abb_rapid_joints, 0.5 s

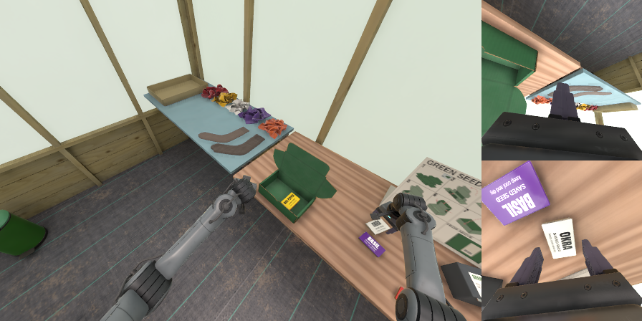R joints 39 27 17 44 -9 -79 49, 580 -623 52, 8 -19 -98, 93 37 0, 72. L joints 40 4 -43 77 -9 -73 39, 679 12 160, 65 -1 -76, 18 97 14, 0. Torso joints 448. Base. Camera 239 5 801, 68 4 -74, 6 -100 0
T_ROB_R: MoveAbsJ [38.6,27.0,16.5,43.6,-9.3,-79.1,48.6], vmax, fine, tool0;
T_ROB_R: g_MoveTo 71.9;
T_ROB_L: MoveAbsJ [39.5,4.1,-43.1,77.0,-8.8,-72.6,38.7], vmax, fine, tool0;
T_ROB_L: g_MoveTo 0.0;
Set_torso [448.0];
Set_base [0.0,0.0,0.0];

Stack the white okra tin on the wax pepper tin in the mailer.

T_ROB_R: MoveAbsJ [41.3,27.5,14.0,33.8,-7.5,-71.7,47.7], vmax, fine, tool0;
T_ROB_R: g_MoveTo 49.9;
